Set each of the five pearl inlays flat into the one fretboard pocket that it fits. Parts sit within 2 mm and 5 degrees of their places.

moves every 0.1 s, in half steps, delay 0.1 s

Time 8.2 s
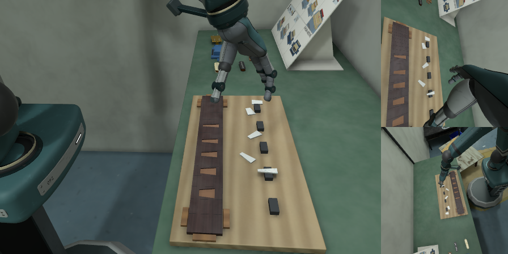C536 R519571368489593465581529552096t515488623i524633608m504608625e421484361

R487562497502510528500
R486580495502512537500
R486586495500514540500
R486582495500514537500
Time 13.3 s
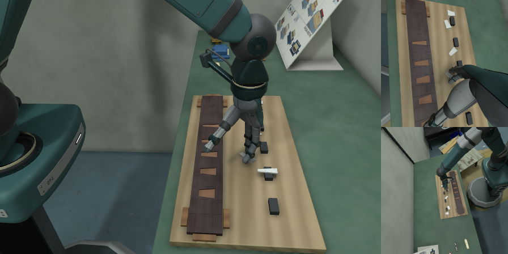C536 R514602366453580463563560549096t515488623i525632609m504608625e449496363

R524502481500430500500
R530502481500420500500
R534502485500416500500
R536502489500418500500
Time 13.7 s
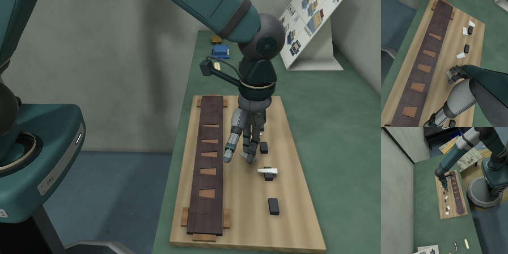C536 R520602361477580444530560574096t515488623i524633608m504608625e452497363

R537502498500424500500
R534502501500432500500m500501499
R523504501500450500500
R514502502500468500500
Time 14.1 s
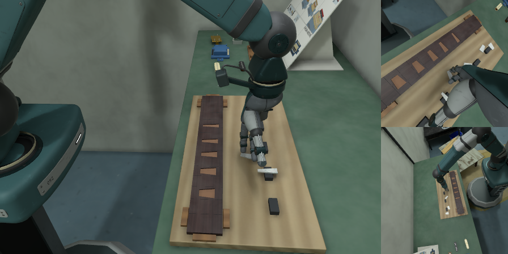C536 R529602361507580440490560579096t515488623i524633608m504608625e455500364

R506502502500486500500m500501500
hold
hold
Rm500501501
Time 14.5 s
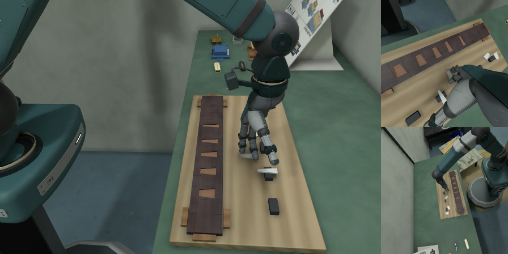C536 R530602361513580441482560578096t515488623i524633608m504608625e455500364

R498502499500504500500
R491502498500522500500m499502501
R483500498500540500500m499502500
R486494498500534500500m499502499
R495486503500514500500m500501498
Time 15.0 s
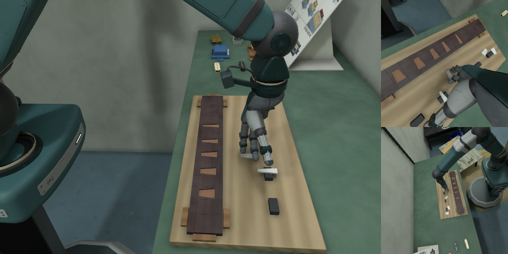C536 R527602361503580440496560580096t515488623i524633608m503609626e454499363

R504470522500494500500m501499499
R514462547500484500500
R521470577500474500500
R527492593500470500500
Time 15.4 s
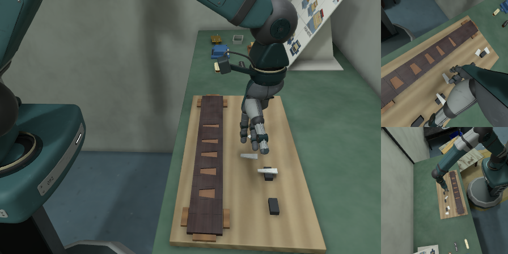C536 R529595367505580440493560580096t515488623i524633608m504609625e453498367

R526516589500472500500
R520532571500478500500
R511532539500486500500
R504524514
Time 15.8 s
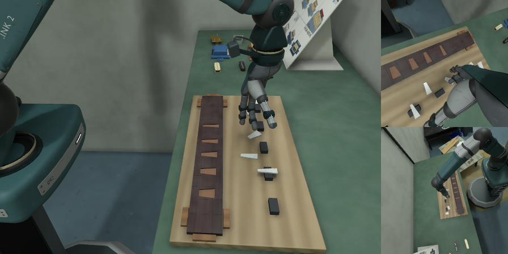C536 R534598384516580442478560577096t515488623i524633608m504609625e457503373

hold
R498506499
hold
hold
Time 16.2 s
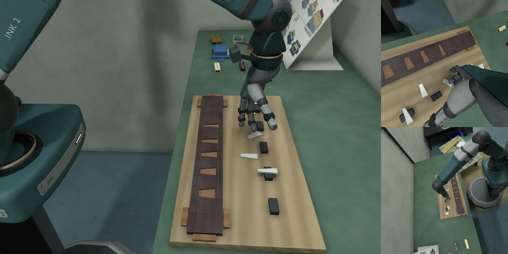C536 R534600384517580442477560577096t515488623i524633608m504609625e458503374

R501508498
R501516496
R495514490500502500500
R489506488
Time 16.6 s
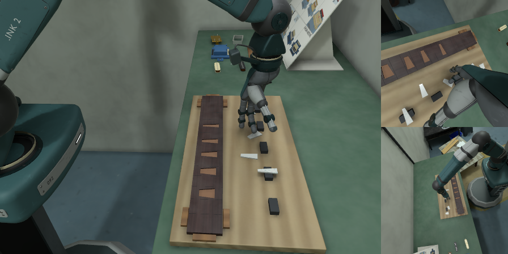C536 R534602384517580442478560577096t515488623i524633608m504607625e458503373

R485506487500502500500m500501501
R486504488500502500500m500502501
R489496491m500503501
R494490495m501505500
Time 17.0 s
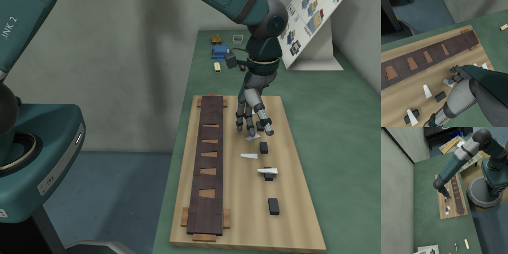C536 R531602382516580442479560577096t515488623i524633608m504607626e456502372

R498492499m501504499
Rm500500499
Rm500498499
hold
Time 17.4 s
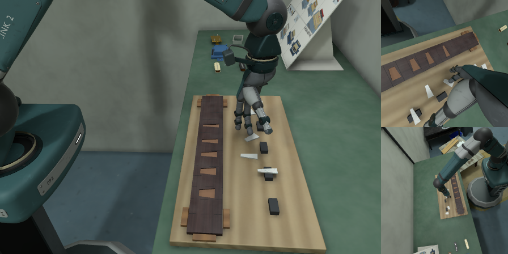C536 R531600381516580442479560577096t515488623i524633608m504609625e455501372

R500500500m500499500
R500494500
R498486499500506500500
R495482490500530500500
R489484482500558500500
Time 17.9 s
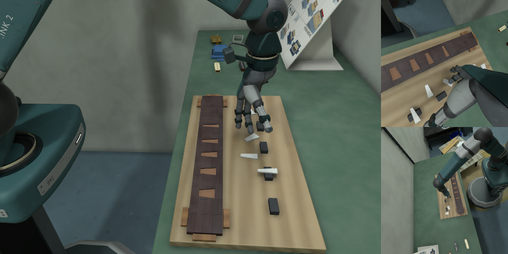C536 R531598381514580441482560578096t515488623i524633608m504609625e454500371

R487500481500572500500
R486514485500570500500
R492522491500546500500
R495520496
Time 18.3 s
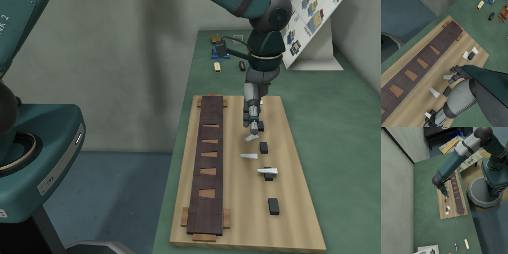C536 R527598378486580442519560578096t515488623i524633608m504609625e455500370

R498514499
hold
R500502500500500500500
hold
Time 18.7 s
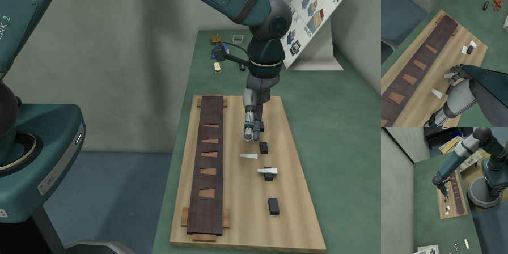C536 R527600377484580442522560577096t515488623i524633608m504609625e455501370

R500502500
R502510501500498500500
R502516501
R495514503499512502500
R488506505500530500500
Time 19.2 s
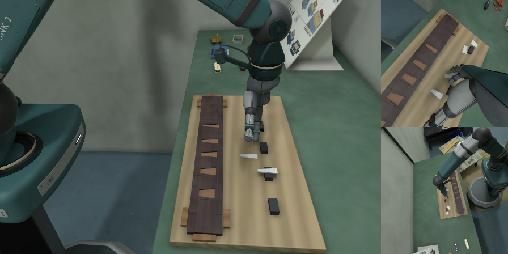C536 R527602378482580442523560576096t515488623i524633608m504609625e456501370

R478502510500554500500
R473500516500572500500
R473502522500582500500
R476502527500584500500
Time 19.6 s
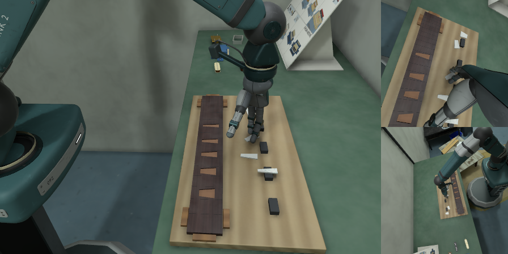C536 R521602381462580453550560562096t515488623i524633608m504609625e455500370

R481502531500584500500
R485502532500582500500
R490502526500566500500
R495502517500546500500
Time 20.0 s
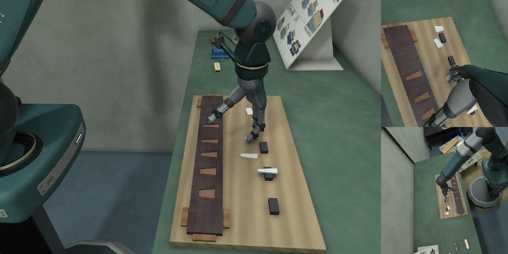C536 R517602388442580484577560520096t515488623i524633608m504609625e452498370

R499502510500526500500
hold
hold
hold
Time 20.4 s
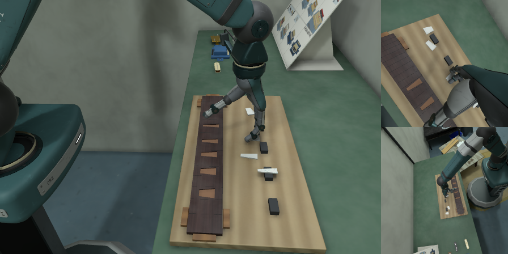C536 R516602390440580491579560511096t515488623i524633608m504609625e451498371

R502500491500478500500
R505500483500460500500
R503494484500468500500
R501488496500484500500
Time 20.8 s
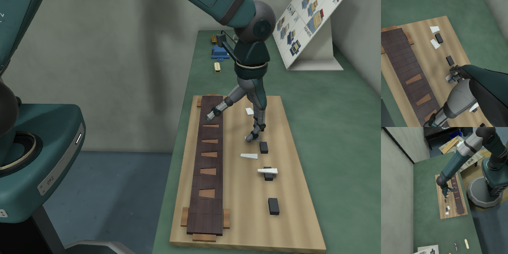C536 R517601387443580481575560526096t515488623i524633608m504609625e452498370

R505474515500482500500
R511464533500468500500
R521468558500446500500
R528482575500426500500
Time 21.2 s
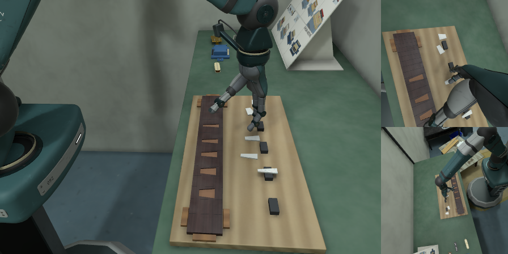C536 R520595393449580468568560542096t515488623i524633608m504609625e451498373

R534500586500418500500
R537510585500420500500
R532524573500434500500
R525532554500452500500
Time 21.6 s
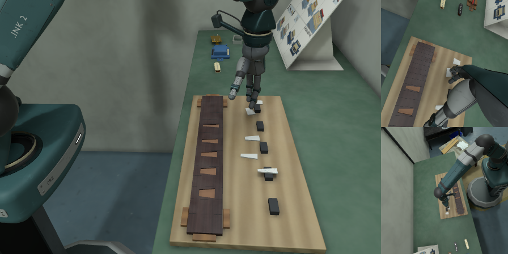C536 R527596409473580446536560571096t515488623i524633608m504609625e458506383

R513530527500474500500
R505520510
R500510500
R498506499
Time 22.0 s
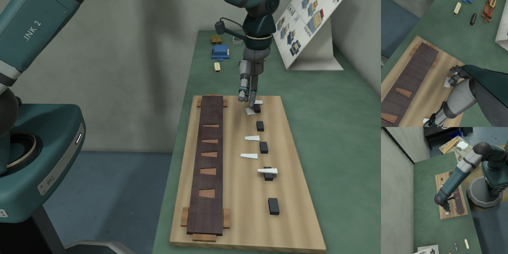C536 R529600413479580443527560575096t515488623i524633608m504609625e460509385

hold
hold
R500508497
R498516496500498500500
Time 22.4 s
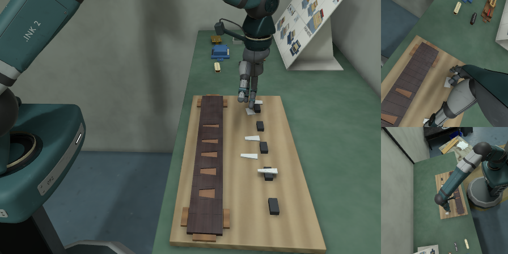C536 R529601413479580443527560575096t515488623i524633608m504609625e460509385

R495514493
R494506489500500500500
R487506478500504500500
R482506469m499502500
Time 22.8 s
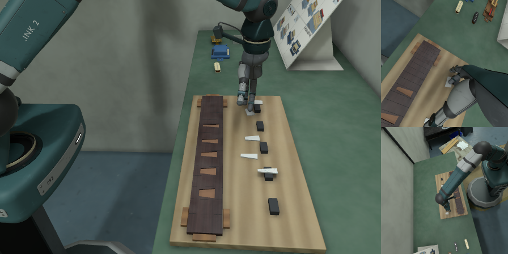C536 R528602411480580444528560575096t515488623i524633608m504607625e459508384

R478504465500506500500m499503501
R479504466499506502500
R484506473m500503501
R489506482m501503500
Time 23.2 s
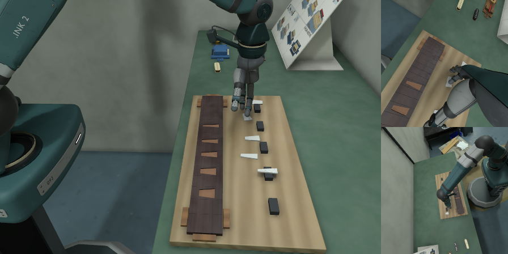C536 R524602404478580445531559574096t515488623i524633608m503608626e456504381

R494498489
R497492495m502503498
hold
Rm500499499
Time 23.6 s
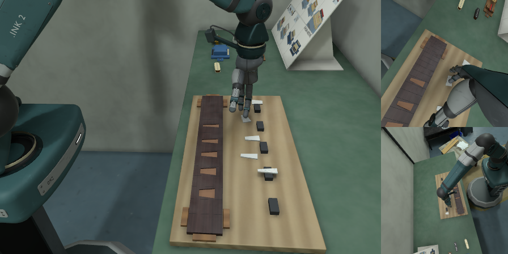C536 R523600403478580444530560574096t515488623i524633608m505611624e455503380

R500500500m499498500
R500500500500502500500m499498501
hold
hold
R500498500m500499500
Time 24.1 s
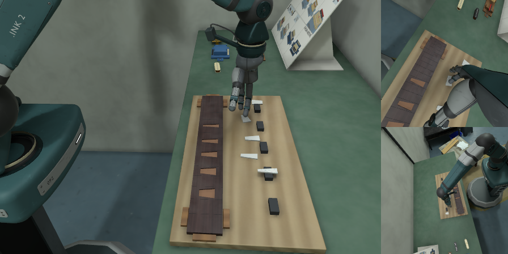C536 R523600403477580444531560574096t515488623i524633608m504609625e455503380

R497492500500504500500
R492488503500526500500
R483488507500550500500
R479492511500568500500
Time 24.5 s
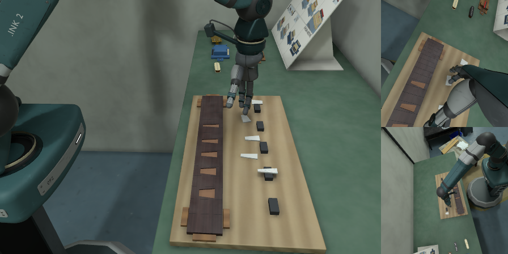C536 R521598404468580449543560567096t515488623i524633608m504608625e454502379

R477496514500578500500
R480498520500584500500
R485498524500584500500
R490500526500584500500
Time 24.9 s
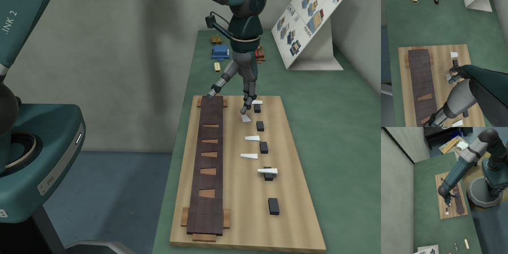C536 R516597409445580475573560533096t515488623i524633608m504608625e451500379

R493502526500584500500
R499506526500586500500
R503508527500584500500
R509512524500574500500
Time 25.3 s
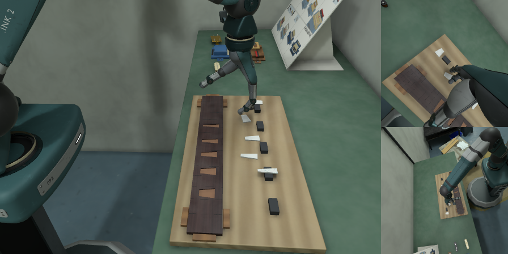C536 R516597416441580510579560486096t515488623i524633608m504608625e450499379

R510516519500560500500
R506518511500536500500
R502516504
hold
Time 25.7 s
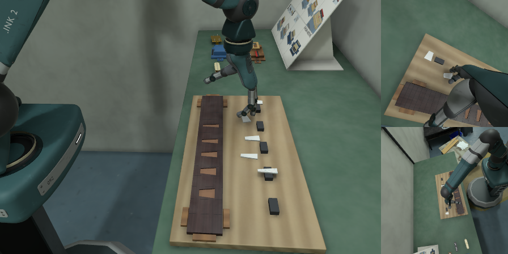C536 R517600419446580527572560465096t515488623i524633608m504608625e451500380

R500504500
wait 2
R500506500500498500500
R500510500500496500500
R500512500500496500500
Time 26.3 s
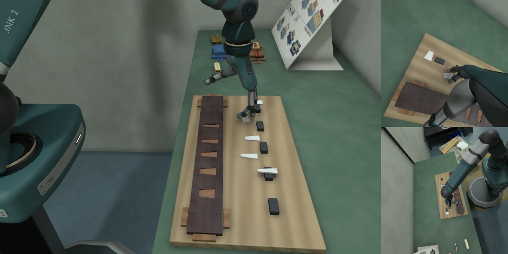C536 R517601419446580526572560465096t515488623i524633608m504608625e452500381

R498510499500496500500
R498508496500490500500
R497504492500478500500
R496502483500458500500
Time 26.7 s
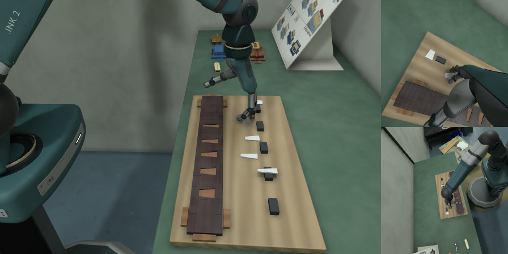C536 R517602418444580523574560470096t515488623i524633608m504608625e452501381

R494502476500440500500
R495502469500428500500
R499502465500420500500
R503502463500416500500
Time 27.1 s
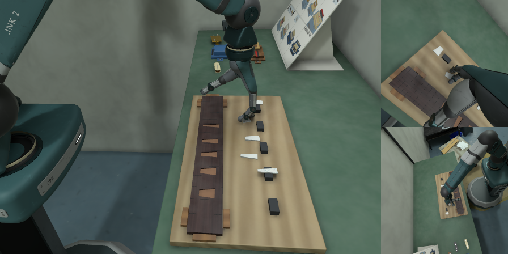C536 R516602413440580501580560498096t515488623i524633608m504608625e452501380

R509502463500416500500
R513502464500416500500
R516502466500416500500
R522502469500414500500
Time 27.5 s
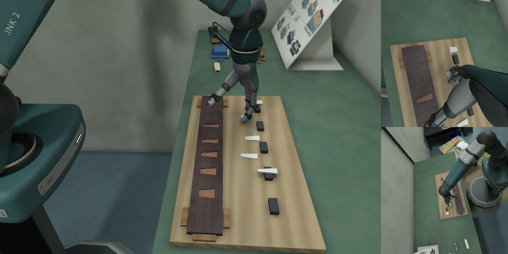C536 R518602404452580464564560548096t515488623i524633608m504608625e454502378

R528502474500416500500
R533502481500416500500
R536502486499416502500
R538502493500414500500m500501500
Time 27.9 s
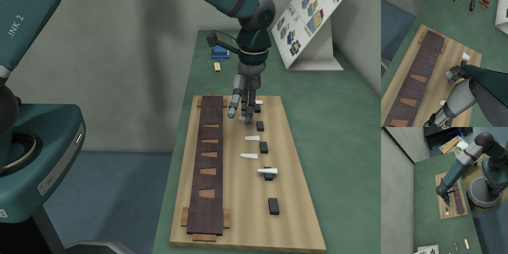C536 R524602398477580445531560574096t515488623i524633608m504607625e456503378

R538504499500416500500
R534502506500422500500
R530502511500430500500m499502500
R523502510500448500500m499503500
